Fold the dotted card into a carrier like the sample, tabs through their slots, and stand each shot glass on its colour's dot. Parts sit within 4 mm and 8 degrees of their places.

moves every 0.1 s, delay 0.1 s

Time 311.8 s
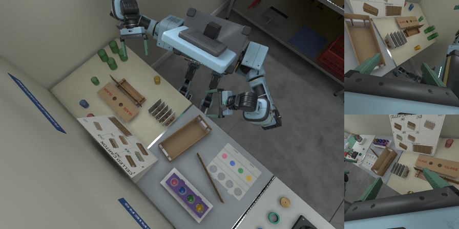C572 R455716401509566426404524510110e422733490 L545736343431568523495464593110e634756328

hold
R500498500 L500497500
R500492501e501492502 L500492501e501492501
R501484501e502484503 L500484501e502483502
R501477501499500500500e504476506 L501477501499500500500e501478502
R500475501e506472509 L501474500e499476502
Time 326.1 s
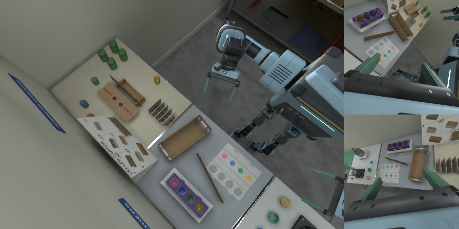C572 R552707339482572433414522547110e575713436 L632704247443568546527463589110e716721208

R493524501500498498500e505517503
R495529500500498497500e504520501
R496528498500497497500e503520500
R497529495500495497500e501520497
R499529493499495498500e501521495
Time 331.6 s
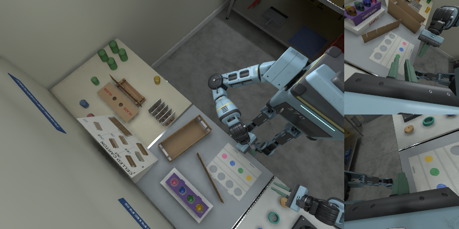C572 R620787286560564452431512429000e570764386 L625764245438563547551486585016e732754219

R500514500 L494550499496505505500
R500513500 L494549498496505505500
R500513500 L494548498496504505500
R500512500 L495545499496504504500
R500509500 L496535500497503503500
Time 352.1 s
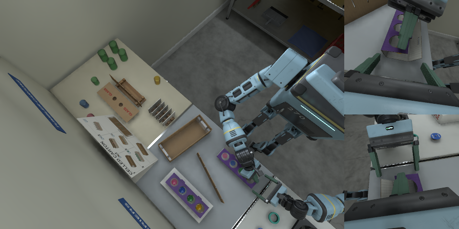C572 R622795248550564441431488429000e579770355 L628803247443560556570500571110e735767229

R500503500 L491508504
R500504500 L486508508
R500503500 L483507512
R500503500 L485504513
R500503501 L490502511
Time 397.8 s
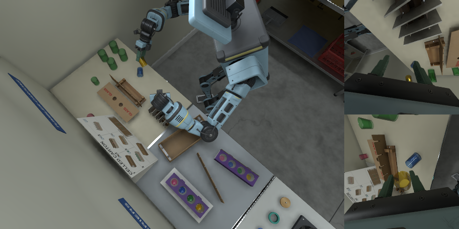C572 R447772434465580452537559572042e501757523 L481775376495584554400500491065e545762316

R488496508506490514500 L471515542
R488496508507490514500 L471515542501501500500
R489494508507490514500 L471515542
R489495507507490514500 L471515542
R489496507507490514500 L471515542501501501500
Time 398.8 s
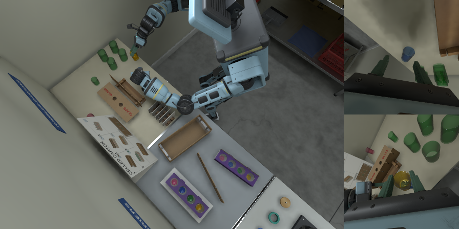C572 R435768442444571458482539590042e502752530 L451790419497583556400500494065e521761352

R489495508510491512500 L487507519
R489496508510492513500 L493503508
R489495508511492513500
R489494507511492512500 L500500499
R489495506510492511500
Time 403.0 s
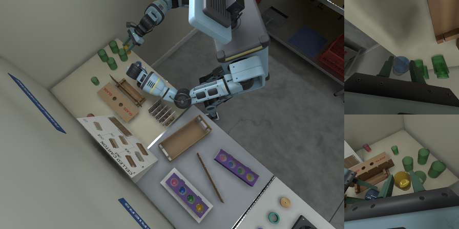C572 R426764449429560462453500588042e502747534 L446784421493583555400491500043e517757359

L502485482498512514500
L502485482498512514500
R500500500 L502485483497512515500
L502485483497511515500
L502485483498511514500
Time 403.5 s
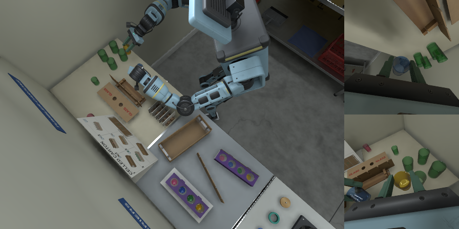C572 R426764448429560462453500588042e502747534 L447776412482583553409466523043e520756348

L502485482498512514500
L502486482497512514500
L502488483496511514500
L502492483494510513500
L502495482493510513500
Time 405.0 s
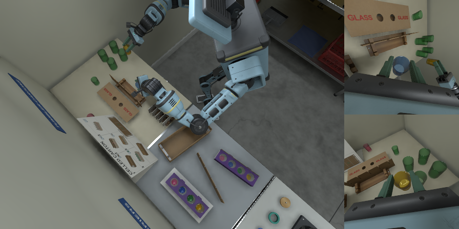C572 R426764448430560461452500588042e502747534 L450764384449575543480441579043e535755321

R515496474500487500500 L502496482488507512500
R519495468500484500500 L502496483488507511500
R520495466500483500500 L502496483487507511500
R519496468500484500500e495495491 L502496483487507511500
R514497476500487500500 L502496483487507511500
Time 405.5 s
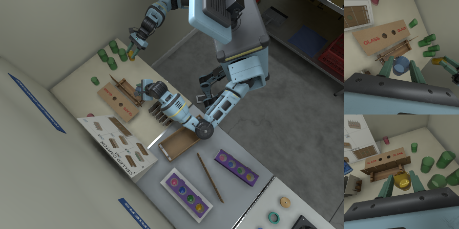C572 R435762432442560445431500572042e501747531 L452762374439572534504460592043e542753314

R510498484500491500500 L502495483487507511500
R505499493 L502496483487507511500
L502496483487507511500
L502496483488507511500
L501495485489506511500
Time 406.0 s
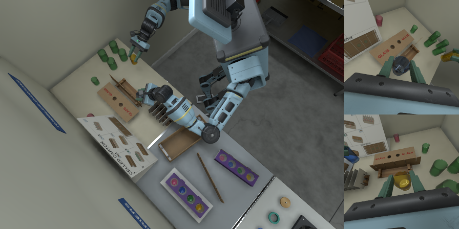C572 R439761427449560439423500564042e499746528 L453760365429565526522486596043e549751308

L501496489491505508500
L501498493494503505500
L500499496
L500500499499501501500
hold
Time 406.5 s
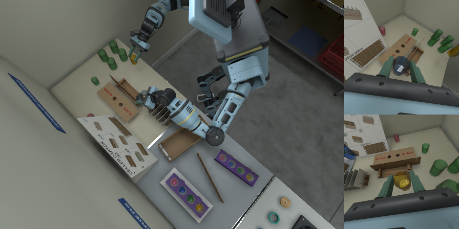C572 R439761427449560439423500564042e499746528 L453759361424560523529500596043e554750305

hold
hold
B499501504
B498503512
B496506521
B495509529
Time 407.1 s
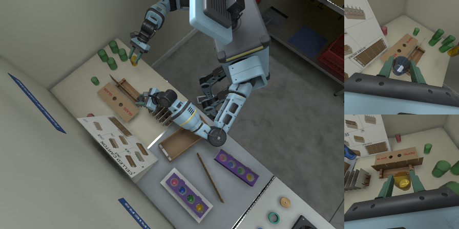C572 R440761423450560438422500563042e499746526 L456759357423560522527500596043e556750304

B493511537
B491513545
B489514552
B488516559
B487518564
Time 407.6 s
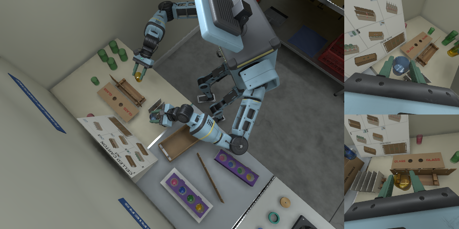C572 R450761391461560430413500549042e492746505 L476759329421560509512500599043e582750294

B486520569
B486521574
R501499500 L501499500 B485521578
B484522580
B483522582
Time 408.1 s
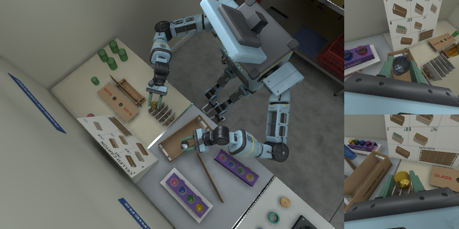C572 R479761343481560422403500524042e488746466 L521759291421560487484500599043e631750285

B482523583
B483523583
B483523582
B484522581
B484521578
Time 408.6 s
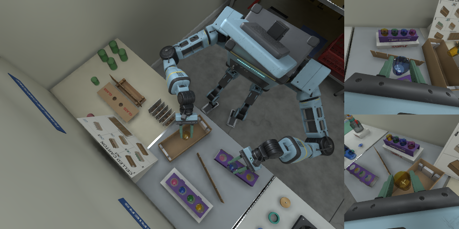C572 R526761301506560420400500493042e497746420 L582759264429560464455500589043e688750292

B485520574
B486519570
B487518565
B488517559
B490515553
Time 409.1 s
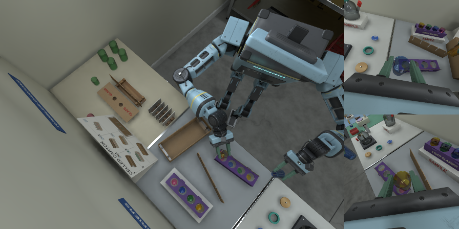C572 R574761278526560425406500467042e516746384 L638759257441560446433500574043e734750313

B491513546
B493511538
B494508530
B496506521
B498504513
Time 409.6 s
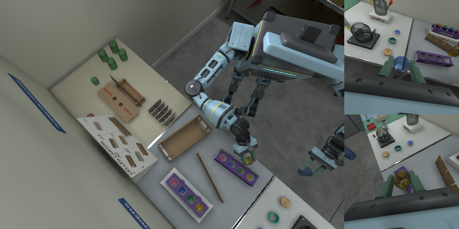C572 R604761271537560429412500453042e531746366 L670759260449560438423500563043e759750331

hold
hold
hold
hold
hold
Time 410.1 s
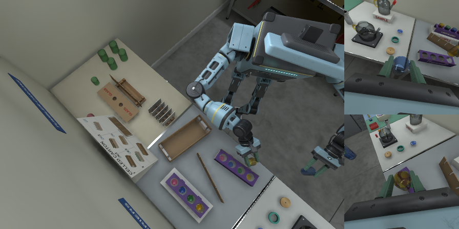C572 R606761270538560430412500452042e534746364 L673759260450560437422500562043e762750333

hold
hold
R500501499
R504506493
R508512486
R513520477
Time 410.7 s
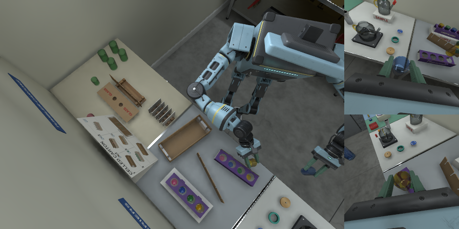C572 R608763268539560430412500452042e535746363 L673759260450560437422500562043e762750333

R516526471
R517529470
R516528472
R511526480
R506526489
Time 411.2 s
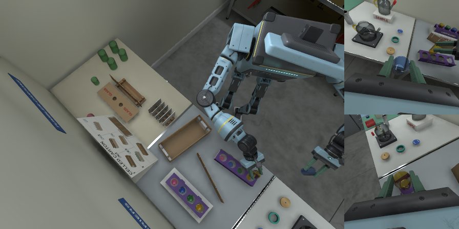C572 R616776254539560430412500452042e548751355 L673759260450560437422500562043e762750333

R502525496
R500523499
R500521501500499500500
R500520501
R500518500
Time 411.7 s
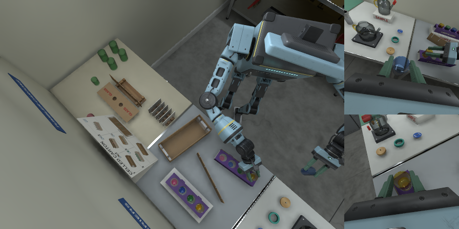C572 R617789252539560430413500451042e553757355 L673759260450560437422500562043e762750333

R500516500
R500511500
R500507501
hold
R499502500
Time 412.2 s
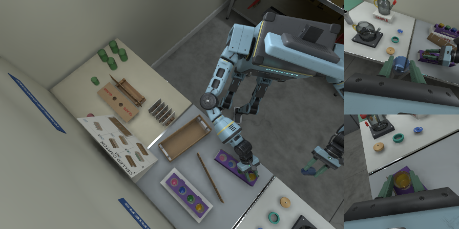C572 R617795252539560430413500451042e554760356 L673759260450560437422500562043e762750333

hold
hold
R500500500500500500500
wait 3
R500500500500500500510
R500500500500500500506
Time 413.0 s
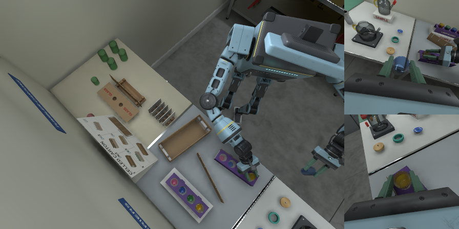C572 R617795252539560430413500451042e554760356 L673759260450560437422500562043e762750333

hold
hold
R500498500 L502500501500501500500
R498495502 L508501502500502500500
R496489505 L518503503500505500500
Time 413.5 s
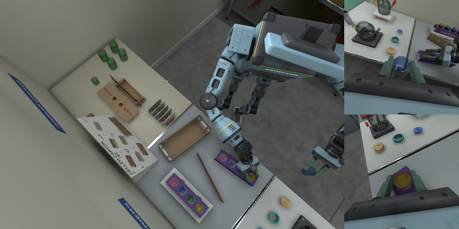C572 R617795252539560430413500451048e554760356 L673759260450560438422500563043e762750334

R493480510500501501500 L530505505500509500500
R488474513500502501520 L539507507500512500500
R478474516500503500500 L544508509500513500500
R467480518500504499500 L546508509500514500500
R458486520500506500500 L546508509500514500500
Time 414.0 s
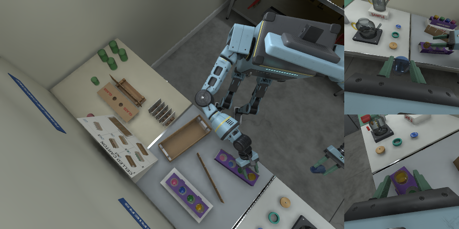C572 R609783259536560429411500454068e542757361 L692762264439560448435500576043e778744349

R453491520500507500500e467494526 L546508509500514500500
R452493520500507500500 L546508510500514499500
R452492520500507500500 L546507510499515500500
R452492521500507500500 L546508510499515500500
R451492521500508500500 L546508510500514500500
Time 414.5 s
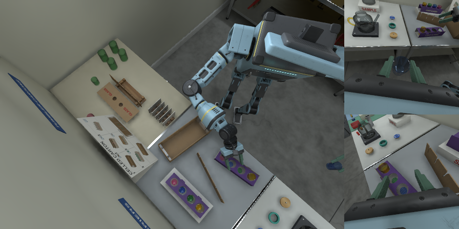C572 R586779268528560425406500465068e528755373 L715766268429560464454500589043e785739359

R451493520500508500500e475489532 L544507510500513500500
R451492520500507500500 L538507508500512500500
R451491520500507500500 L527505506500509500500
R452492521500507500500 L515504504500505499500
R452493521500508499500 L506502501500502499500
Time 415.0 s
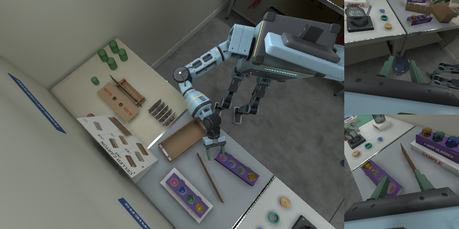C572 R560774279517559421402500479068e515749391 L736769273422560480475500597043e786738361

R451492521500508500500
R452492521500507500500 L499500500
R452492521500507500500e489483531
R453493520500507500500e491483530
R459493517500507500500e494486524
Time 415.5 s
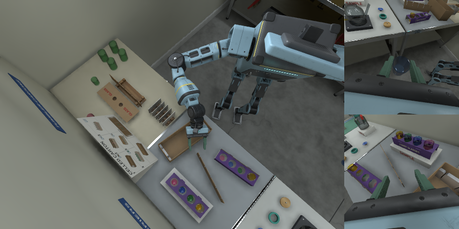C572 R534770291506559420400500492068e507742409 L738770273422560481477500597043e786738360

R470495512500505500500
R482498508
R493499503500501500500
R498500501
hold
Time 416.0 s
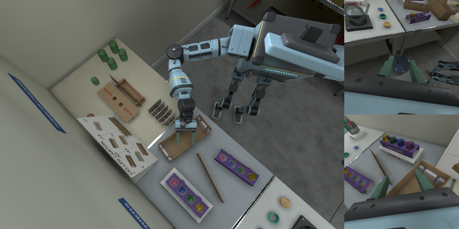C572 R520768297501559419400500500068e505738417 L738770273422560481477500597043e786738360

R500500500
hold
B500497499
B501493497
B502489495
B503486493
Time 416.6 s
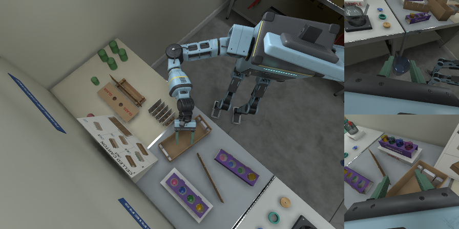C572 R517767297500559419400500500068e504738417 L736770273422560482477500597043e784738360

B503482491
B503479490
B504475489
B505472487
B505470486
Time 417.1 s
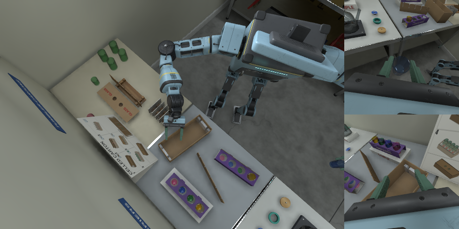C572 R501767303497559419400500504068e494738423 L719770271422560484481500598043e772738356

B505468485
B505466484
B506464483
B506462482
B506461482
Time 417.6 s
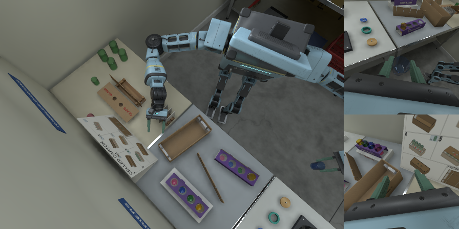C572 R473768315492559420401500511068e472738437 L687770269421560490487500599043e744738350

B506461482
B506461482
B506461481
B506462482
B506463483
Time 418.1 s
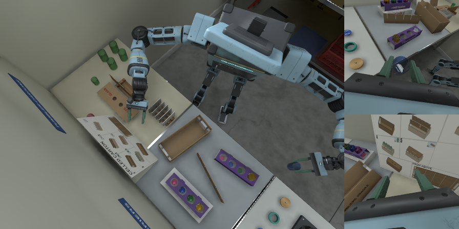C572 R447768329487559420401500517068e456738448 L658770268420560495494500600043e723738347

B505465483
B505467484
B505469485
B505471487
B504473488
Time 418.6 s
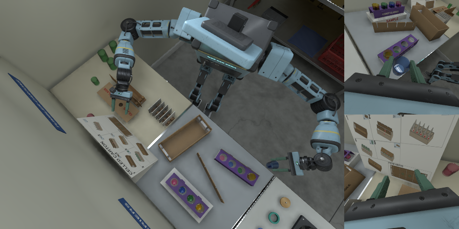C572 R424768343482559421403500523068e439738462 L631770270420560499499500600043e699738344

B504476489
B503480490
B503484492
B502487494
B502491496
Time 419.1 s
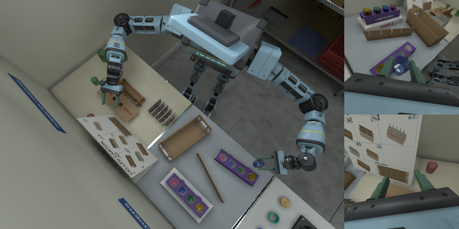C572 R409768352479559422404500526068e428738471 L614770272420560502503500600043e684738343

B501495498
hold
hold
hold
hold
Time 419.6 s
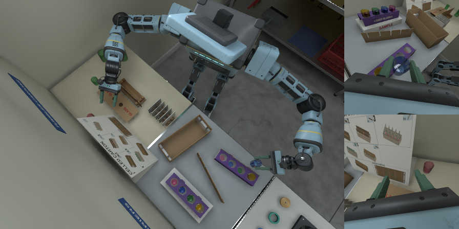C572 R407768354479559422404500527068e426738473 L611770272420560503504500600043e681738343

hold
L491503501
L481508502
L470513502
L463515502
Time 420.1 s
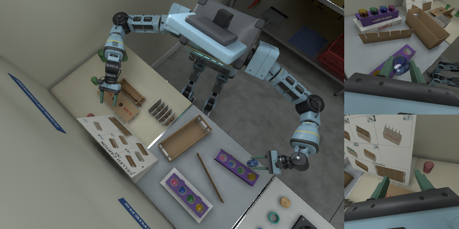C572 R407768354479559422404500527068e426738473 L604773273420560503504500600043e679741342

L460517503500501500500
L462517503
L474520502
L487522501
L495523501
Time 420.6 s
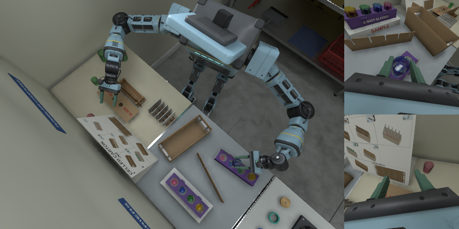C572 R407768354479559422404500527068e426738473 L588782274420560504505500600043e672748338

L499523501
L500522500
L500521500
L500518499
L500515500
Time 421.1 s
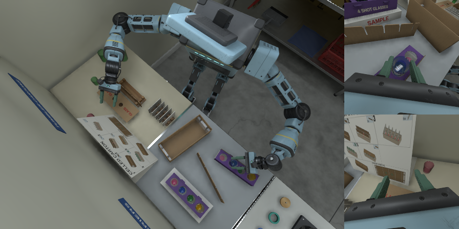C572 R407768354479559422404500527068e426738473 L587794274420560504505500600043e670753338

L500511500
L500507500
hold
hold
hold
L500500499500500500500
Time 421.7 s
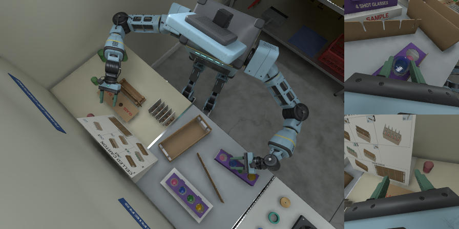C572 R407768354479559422404500527068e426738473 L587797274420560504505500600043e669755338

hold
hold
hold
L500501500500500500510
L500501500500500500506
hold
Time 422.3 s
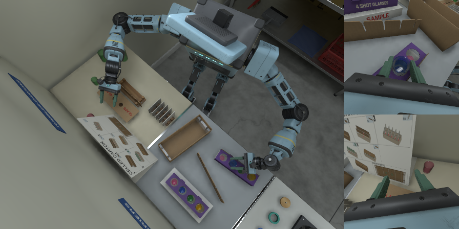C572 R407768354479559422404500527068e426738473 L587797274420560504505500600051e669755338

hold
L500499500
R499494500 L503497500
R498485499 L506494500
R493475498500501500500 L510485500
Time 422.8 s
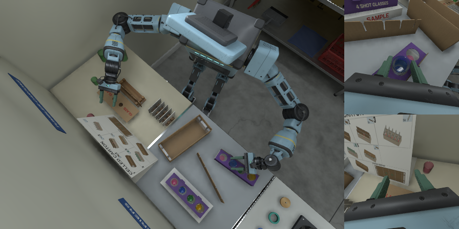C572 R407766354479559422404501527068e426738473 L588796274420560504505500600049e670755338

R487469497500502500500 L513476500500500499519
R473474495500504500500 L511476500
R461485493501505500500 L507482500
R452495491501506500500 L503490499
R449500490501507500500
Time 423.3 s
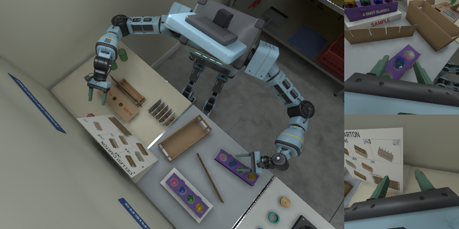C572 R393754351474560424405500533068e425736468 L593786274420560503504500600068e673750339

R456511492501506500500
R467523494500505500500
R480538497
R490548499e502512498
R496552500
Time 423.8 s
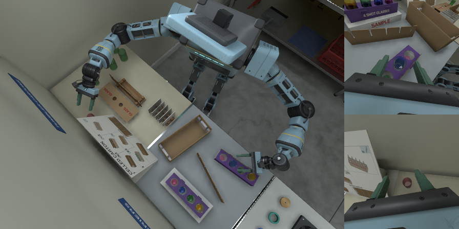C572 R375766347468560427408501540068e425741457 L593786274420560504505500600068e674749339

R498550500500501501500
R499541500
R499528500
R499514500
R500505500
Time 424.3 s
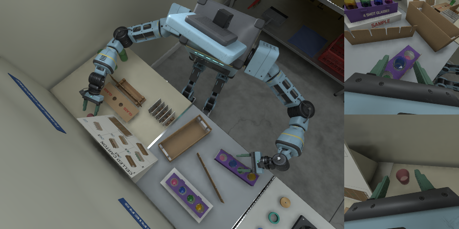C572 R374787347467560427409500541068e427748456 L593786274420560504505500600068e674749339

hold
hold
R498504496
R496509492
R495514488
R494516486
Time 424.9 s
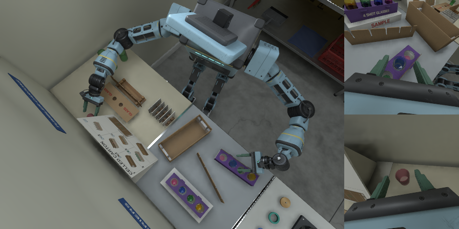C572 R374789345467560427409500541068e427749454 L593786274420560504505500600068e674749339

R495514488
R496510492
R498505496
hold
hold
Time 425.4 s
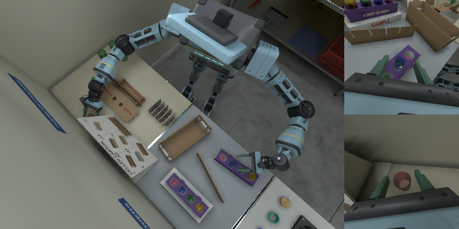C572 R371796340467560427409500541068e429753446 L593786274420560504505500600068e674749339

R500500500500500500469
hold
hold
hold
hold
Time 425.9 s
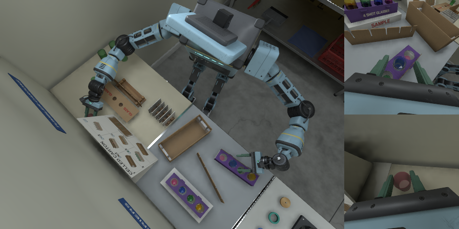C572 R371796340467560427409500541043e429753446 L593786274420560504505500600068e674749339

hold
R500500500500500500492
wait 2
R499492500 L496498499500498500500
R500482501 L490495497500495499500
R501469503 L482491494501490498500
R505463507500499500500 L475488491501486497500
R511467518500497500500 L471486490501483497500
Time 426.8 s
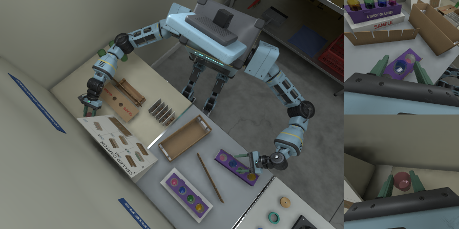C572 R372788340467560427409500541043e428750447 L589784272421562498497499600068e673749339

R518475528500495499500 L470486490501482497500
R524482537500494499500 L470485490501482496500
R527486539500494500500 L470485490501483496500
R528489532500493500500 L472486491501483497500
R529490519500493499500 L474487491501484497500
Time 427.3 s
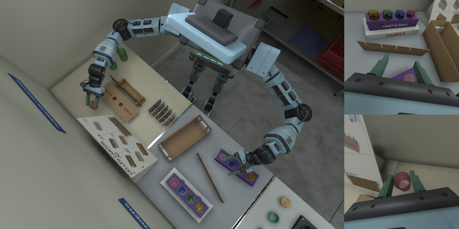C572 R381775356473560425406500534043e426742469 L573777267430567475466499594068e667748333

R535492503500493499500 L480490492500487498500
R542494491500493500500 L487494495500492498500
R550496486500492500500e499496498 L495497498500496499500
R554496486500492500500e499498497
R555495489500493500500
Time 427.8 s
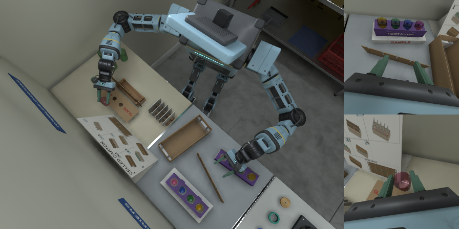C572 R402772358483560422402500521043e427737476 L563772264438569463449500586068e659748328

R556497491500493500500
R554496492500492500500
R553496491500492499500
R553496488500492499500
R552497484500493500500
